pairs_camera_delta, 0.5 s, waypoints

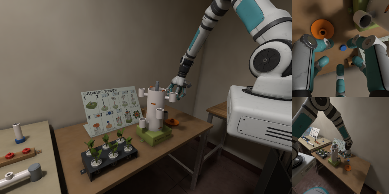R 202 -4 945, -26 90 34, -84 -38 38, 52, tips 0 -34 147, 32 -11 146, 20 28 146, -20 27 147, -32 -10 146. Base. Camera 1254, 5 -95 -30

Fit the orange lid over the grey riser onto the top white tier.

position x=+14 y=+153 z=+113 rotation rx=-3.5 ry=+5.1 rz=-11.2 grip=-1 thumb thumb_x=+0 thumb_y=+0 thumb_z=+0 index index_x=+0 index_y=+0 index_z=+0 middle middle_x=+0 middle_y=+0 middle_z=+0 ring ring_x=+0 ring_y=+0 ring_z=+0 little little_x=+0 little_y=+0 little_z=+0 | base forward=+0 left=+0 turn_left=+0.0
